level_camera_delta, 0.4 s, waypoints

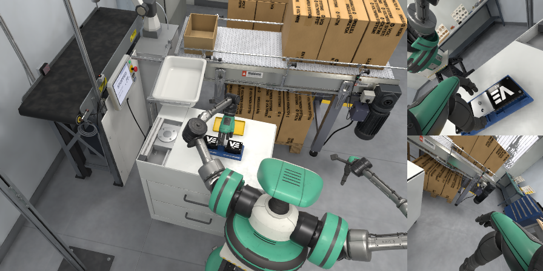R 657 1233 793, 0 100 0, 49 0 87, 96, tips 15 -12 123, 21 106 124, 4 106 125, -13 107 122, -28 104 102. L 115 1342 1083, -1 100 0, 26 1 97, 59, tips 15 -9 124, 24 -84 125, 7 -84 125, -10 -40 66, -22 -39 60. Base. Camera 1433, 1 77 63, 100 -1 0

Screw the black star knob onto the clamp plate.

R500500500500500500500 L504484523500452500486t500489499i500507500m499507499r500500499l500500499 B500500500
